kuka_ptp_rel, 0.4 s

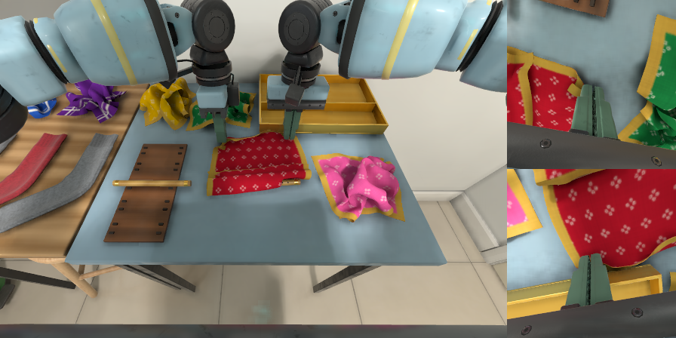R joints 138 16 -105 73 110 -86 54, 593 -81 19, -15 1 -99, 0 100 1, 2. L joints 133 15 -96 72 106 -93 -34, 580 72 23, -20 -1 -98, 98 0 -20, 1. Torso joints 217. Base. Head 0 54. Camera 244 0 364, 58 0 -81, 0 -100 0

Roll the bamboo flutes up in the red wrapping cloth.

R: PTP_REL {A1 -0.02, A2 -0.01, A3 0.03, A4 0.01, A5 0.08, A6 -0.05, A7 -0.01}
R: GRIP(29.7)
L: PTP_REL {A1 0.03, A2 -0.07, A3 0.04, A4 -0.07, A5 0.06, A6 -0.07, A7 -0.04}
L: GRIP(20.5)
